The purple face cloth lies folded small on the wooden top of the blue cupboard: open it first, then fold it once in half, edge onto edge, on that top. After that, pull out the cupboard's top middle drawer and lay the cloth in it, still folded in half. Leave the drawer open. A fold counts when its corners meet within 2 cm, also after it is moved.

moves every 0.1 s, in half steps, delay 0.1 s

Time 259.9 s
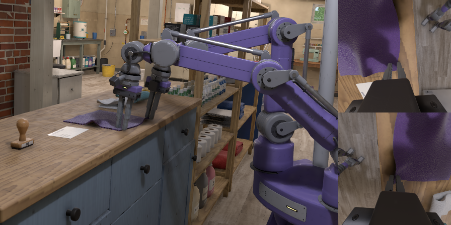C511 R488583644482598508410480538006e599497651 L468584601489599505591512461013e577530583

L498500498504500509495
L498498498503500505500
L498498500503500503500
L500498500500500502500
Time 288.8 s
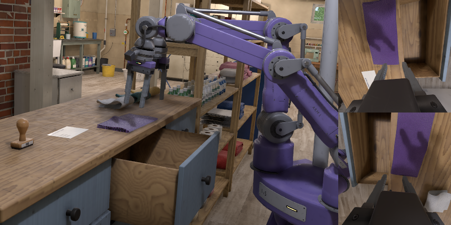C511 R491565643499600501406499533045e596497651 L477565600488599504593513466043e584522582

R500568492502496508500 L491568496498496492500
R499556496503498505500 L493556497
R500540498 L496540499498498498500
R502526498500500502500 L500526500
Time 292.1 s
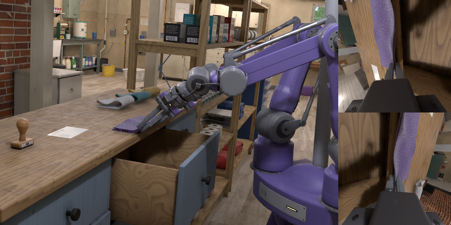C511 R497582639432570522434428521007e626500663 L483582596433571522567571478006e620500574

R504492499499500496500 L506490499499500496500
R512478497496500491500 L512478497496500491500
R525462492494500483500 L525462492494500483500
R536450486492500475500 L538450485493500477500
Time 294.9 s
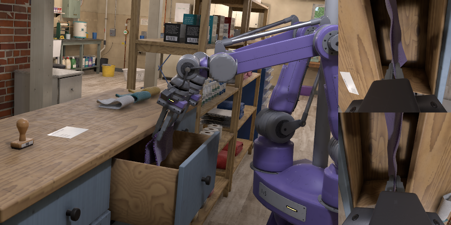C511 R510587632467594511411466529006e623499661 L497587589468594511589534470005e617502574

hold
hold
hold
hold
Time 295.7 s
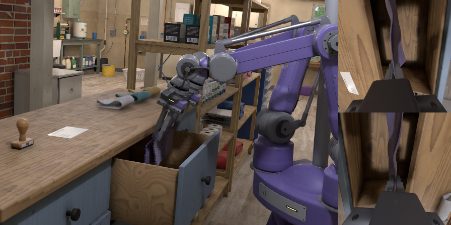C511 R510587632467594511411466529006e623499661 L497587589468594511589534470005e617502574

hold
hold
hold
R496510501500500502500 L496510501
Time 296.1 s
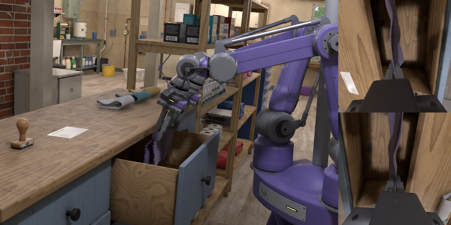C511 R510587632467594511411466529006e623499661 L497587589468594511589534470005e617502574

R491524504501500504500 L491522504501500504500
R481542506504500507500 L481542506502500510500
R473558508505500511500 L475558508503500512500
R471568509505500513500 L471568509505500513500
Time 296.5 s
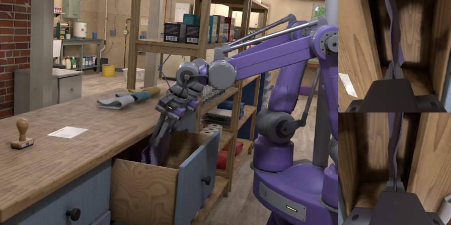C511 R508593633464593512412462528006e620498659 L495592590465593512588537471005e615502574

R470570511505500515500 L467570509505500515500
R470570511503500514500 L468570511505500515500
R473568508503500512500 L474570510503500512500
R492564502500500502500 L492564502500500502500
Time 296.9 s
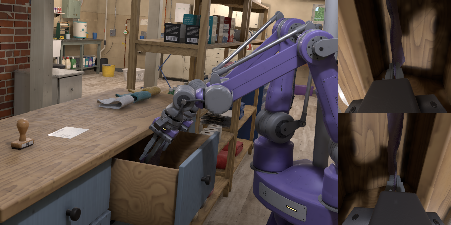C511 R501608635455588515416453527006e607497655 L488607592455588515584547472005e606506575

R515558495498500490500 L517558494498500490500
R542548486493500479500 L544548486493500479500
R561540480491500471500 L561540480489500472500
R565540479489500468500 L565540479489500468500
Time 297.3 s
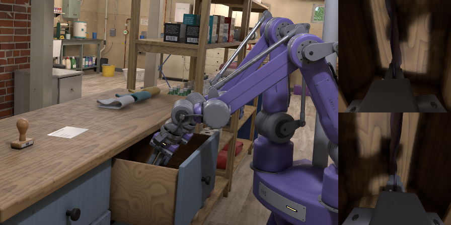C511 R506622634462592512413460528006e596497650 L492621590463592512587539471005e600509575

R561544480488500466500 L559544480490500465500
R549548483489500468500 L549548483490500465500
R542550484491500469500 L542550486489500470500
R534544488493500477500 L535546490493500477500
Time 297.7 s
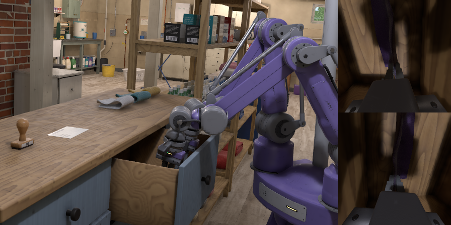C511 R518632630484599505406484530006e590498648 L505631586486599505594515469005e596512575

R527536492494500483500 L527538492495500485500
R520526496497500488500 L517526494496500491500
R510518498498500492500 L510516498498500492500
R504512499 L504510499
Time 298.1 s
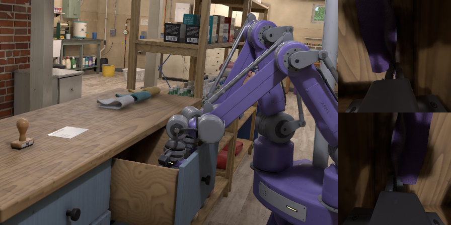C511 R523638628495600502405495530006e580501645 L510638585496600501595504468005e591515576

hold
hold
hold
R498500500
hold
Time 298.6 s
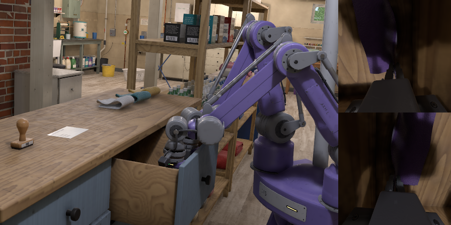C511 R524639628496600502405496530007e579501644 L510639585497600502595503468005e590516576

hold
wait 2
R500500500
hold
hold
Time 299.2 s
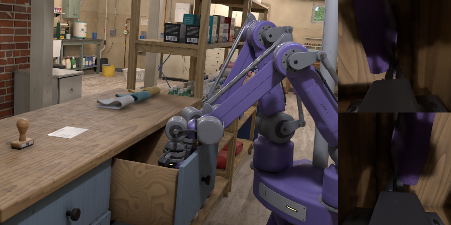C511 R524638628496600502405496530007e580501645 L510639585497600502595503468005e590516576

R498502500
R498502500500500500509 L498502500500500500510
R498506500
R498508500500500500510 L498500500500500500508
R498506500500500500506
R500500500 L500496498500500500503
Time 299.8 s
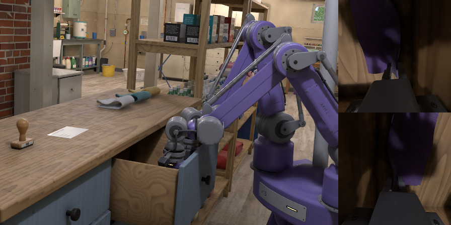C511 R524639628497600501405496530017e579501644 L510639585498600502595503468014e590516576

R502496500 L502496500
R500494500500500502510 L502494500500500500511
R500482500 L502482500
R500466500500500500519 L500466500500500500509
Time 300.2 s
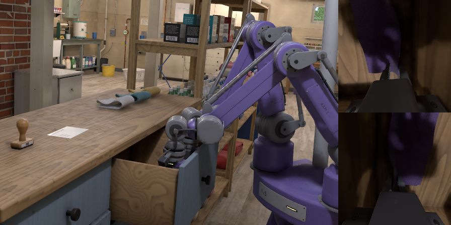C511 R524639628497600501405496530014e579501645 L510638585498600502595503468022e591516576

R496450501500500498500 L497450503
R491436504500500498514 L491436504500500498511
R483418506499500496500 L483418506497500497500
R479404509499500494511 L479404505497500497511
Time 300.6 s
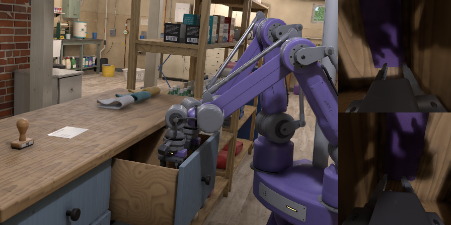C511 R523630628497600501405497530040e591498649 L510629585498600501595503468040e596512576

R484398510 L480398502499500496500
R490396509500500498511 L485396499500500498511
R496394509 L490394494
R500394510500500500509 L494396491500500500510
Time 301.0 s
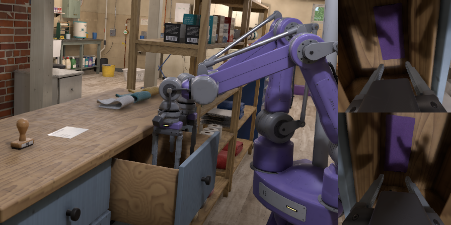C511 R519609630500600501405500530063e606497653 L506608586501600500595499469062e602508576

R502398510 L496398491
R502404510500500500504 L498404490500500500503
R502426508 L498428492
R501454504 L499454494
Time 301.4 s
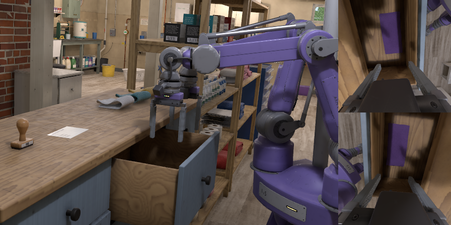C511 R520584632500600501405500530080e618498656 L504583584501600500595499469080e606506575

R498478502 L498478498
hold
hold
hold
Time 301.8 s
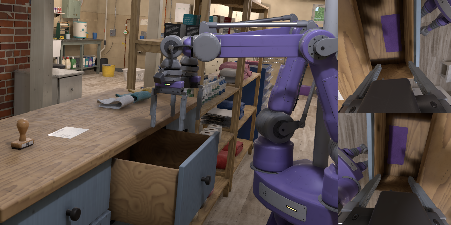C511 R520577633500600501405500530080e619498656 L504577583501600500595499469080e607505575

hold
hold
hold
hold
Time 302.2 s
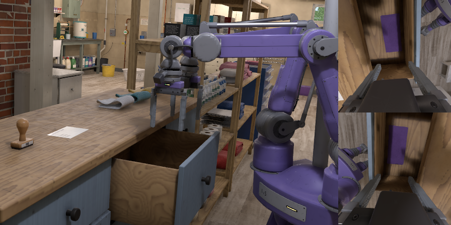C511 R520578633500600501405500530080e619498656 L504577583501600500595499469080e607505575

hold
hold
hold
hold
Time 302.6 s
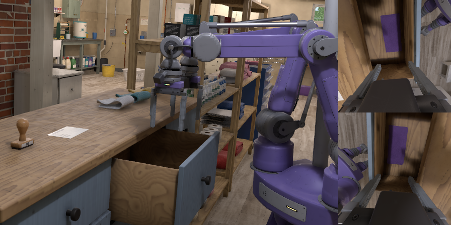C511 R520578633500600501405500530080e619498656 L504577583501600500595499469080e607505575

done
